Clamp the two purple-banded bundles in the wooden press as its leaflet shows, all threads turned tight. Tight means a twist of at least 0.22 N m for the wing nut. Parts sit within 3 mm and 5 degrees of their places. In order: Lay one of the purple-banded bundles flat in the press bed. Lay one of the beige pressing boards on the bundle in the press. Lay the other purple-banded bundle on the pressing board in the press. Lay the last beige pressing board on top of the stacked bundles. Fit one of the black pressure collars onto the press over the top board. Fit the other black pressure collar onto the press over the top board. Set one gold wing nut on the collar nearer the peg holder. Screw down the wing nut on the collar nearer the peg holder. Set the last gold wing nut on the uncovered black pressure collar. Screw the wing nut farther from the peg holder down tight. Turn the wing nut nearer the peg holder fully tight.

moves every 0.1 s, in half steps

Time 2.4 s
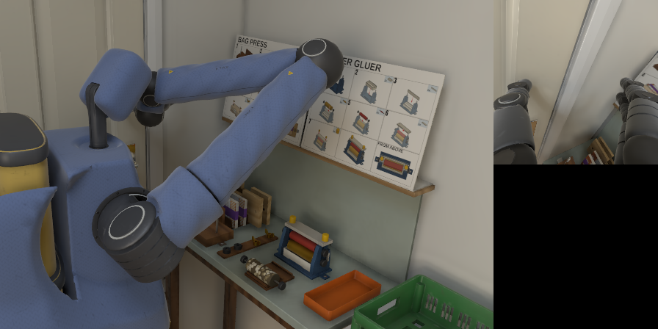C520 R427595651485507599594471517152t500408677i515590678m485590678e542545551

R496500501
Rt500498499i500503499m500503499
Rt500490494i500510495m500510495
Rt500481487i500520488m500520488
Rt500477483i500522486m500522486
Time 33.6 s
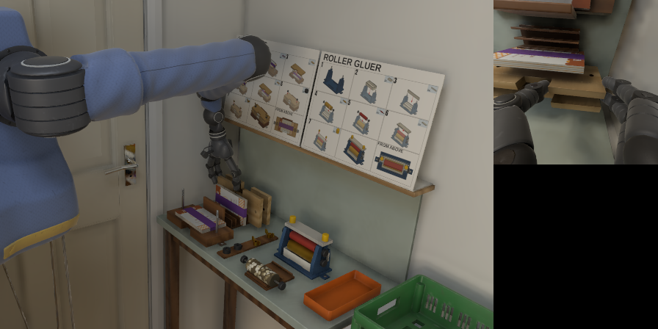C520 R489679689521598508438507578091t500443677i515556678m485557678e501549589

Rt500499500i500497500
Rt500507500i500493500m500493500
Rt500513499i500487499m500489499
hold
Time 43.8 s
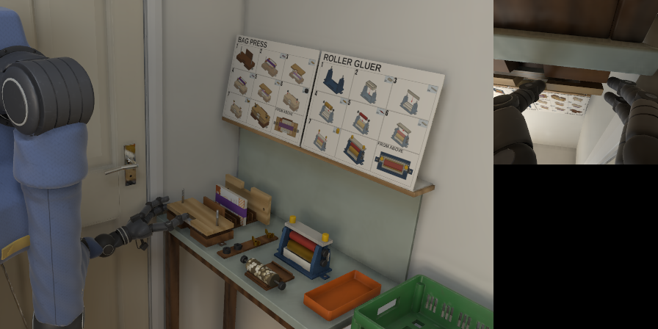C520 R444694655579475556442500581110t500433676i515566678m485566678e398695501

R467488471499500502500
R461480463496500505500t500496500i500504500m500504500
R476462466491498511500t500489500i500513500m500513500
R500446473487498518500t500480500i500520500m500520500
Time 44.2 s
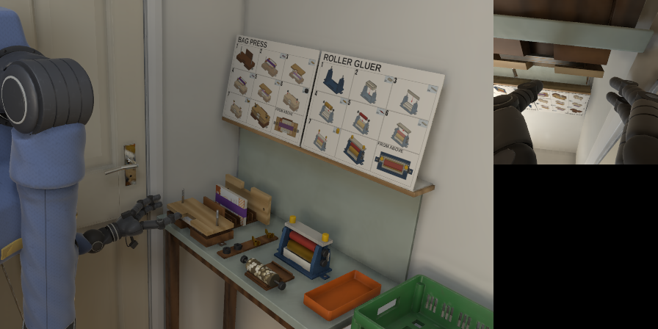C520 R439690648579480558441500581119t500429677i515570678m485570678e395695493

R520432477483496522500t500476498i500525497m500525497
R527428481480496525500t500474493i500525492m500525492e511502475
R533430486480496525500t500481492i500519492m500518492
R539436495480496525500i500511494m500511494
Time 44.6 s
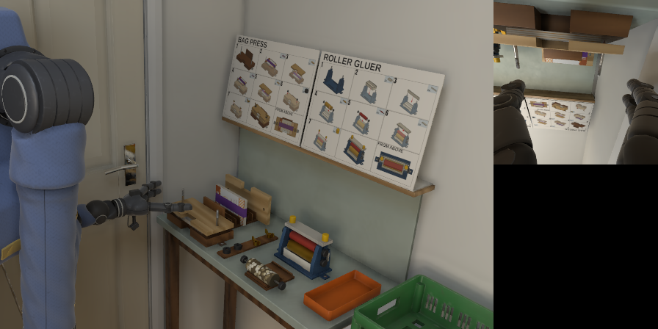C520 R446675644578506562438500579152t500397670i515602671m485601671e397696487

R547450507482496521500
R556462517484498518500t500497498
R569476531488500516500t500499499
R575486542490500515500
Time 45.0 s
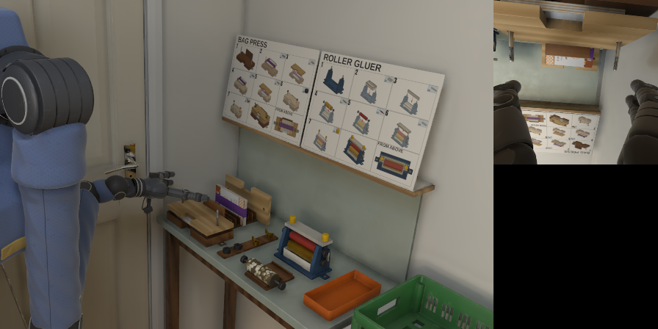C520 R457669648576522562437500577152t500393668i515604669m485604670e398695496

R581494547488498514500e543494569
R586496551491498513500e552492572
R586498551491500513500e549488572
R583498551489500512500e554484571
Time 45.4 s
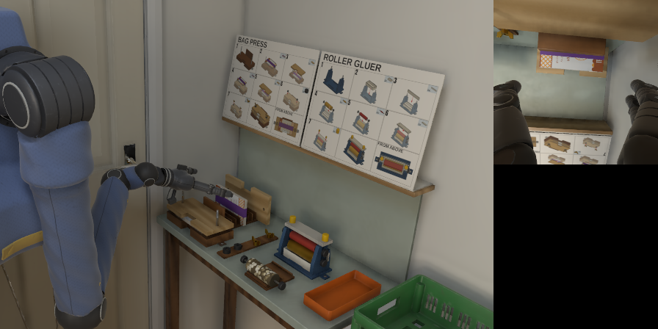C520 R478669660572535560436500577152t500394668i515604669m485604670e407694511

R580496549491498511500e572482566
R574498543492498512500e566482555
R555498532494500510500e543484543
R531496519e522488530
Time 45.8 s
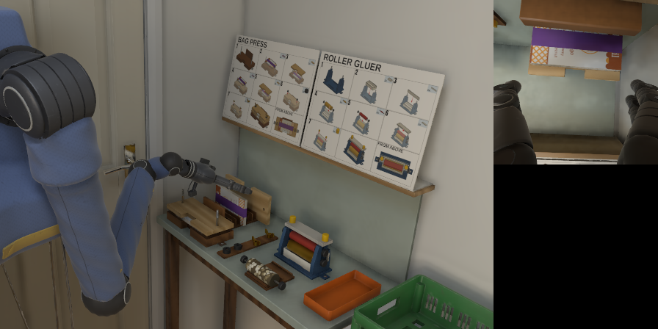C520 R492670669569543558436499577152t500394668i515604669m485604670e420690523

R511496509
R500496503
hold
hold
hold
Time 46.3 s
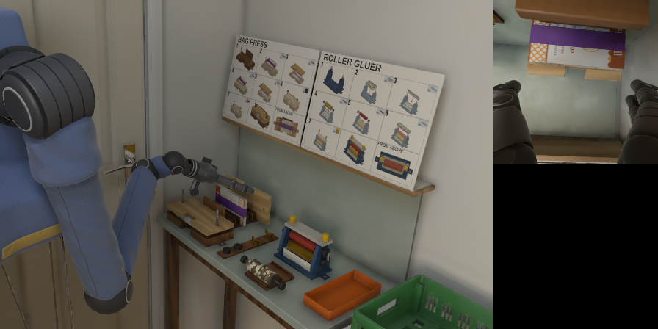C520 R493669669569543558436499577152t500394668i515604669m485604670e421690524

hold
hold
R496522499500500503500
R497548497502500504500
R497560497502500504500
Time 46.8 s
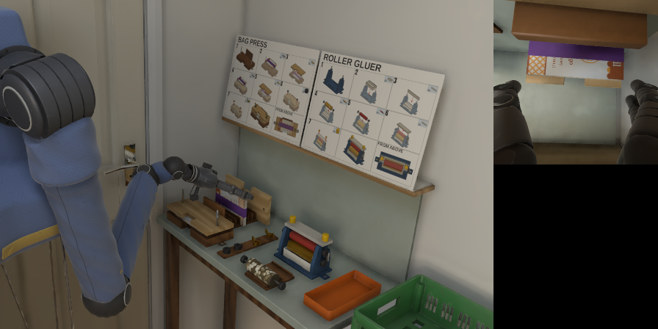C520 R493675669568544558436498577152t500394668i515604669m485604670e420690522

R497554497
R498540499
R498526499
R496510499
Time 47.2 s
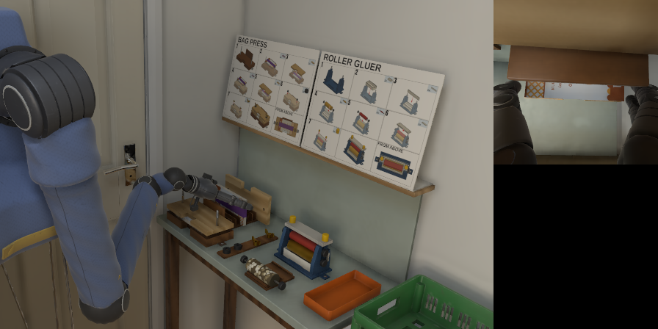C520 R493684669568545558436497577152t500394668i515604669m485604670e420692518

R496502499
hold
hold
Rt500509506i500491506m500491506
Rt500513508i500487508m500488508
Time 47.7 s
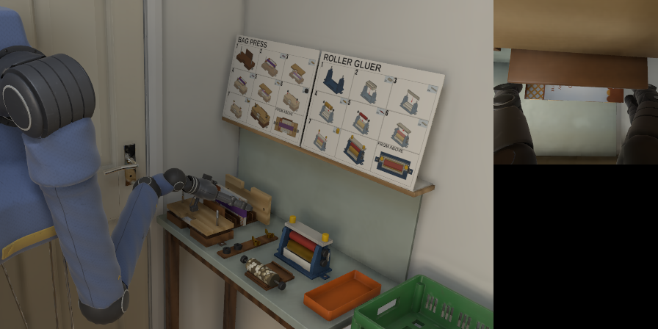C520 R493685669568545559436497577152t500398671i515601672m485601672e420692517

Rt500513508i500487508m500487508
Rt500511504i500488504m500488504
R497498500t500501500i500500499m500496501
Rt500506502i500497500m500493502
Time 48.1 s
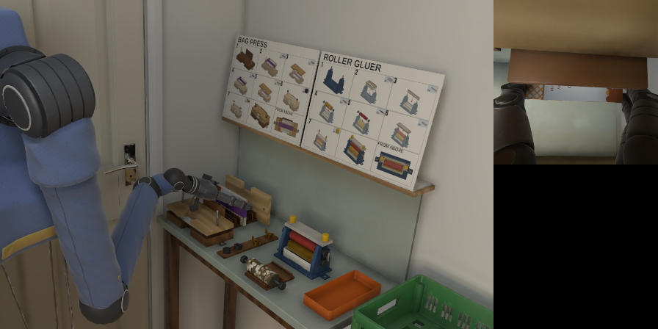C520 R493685669568545559436497577152t500403673i515593676m485595675e420692517

Rt500512505i500493503m500491504
Rt500513506i500492504m500490505
Rt500516507i500488506m500486507
Ri500487505m500485506
hold
Ri500488504
hold
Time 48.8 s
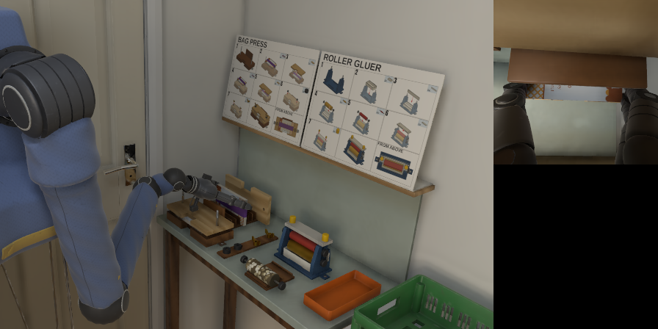C520 R493685669568545559436497576152t500403674i515591677m485594676e420692517

R497492500
R497480500
R499458502
R500436500
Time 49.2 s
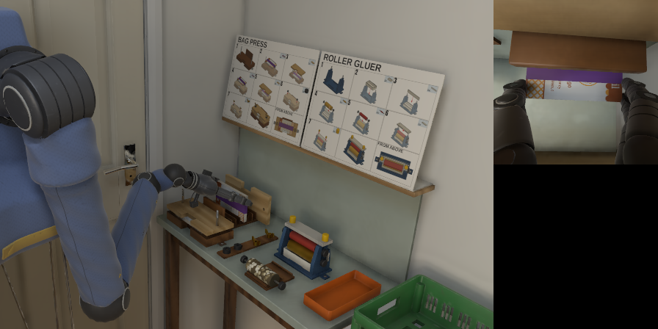C520 R493679669568545559436497576152t500403674i515591677m485594676e420691519

R497414500
R494402498e522482551
R492400493500500500500e529482546
R492400485501496498500
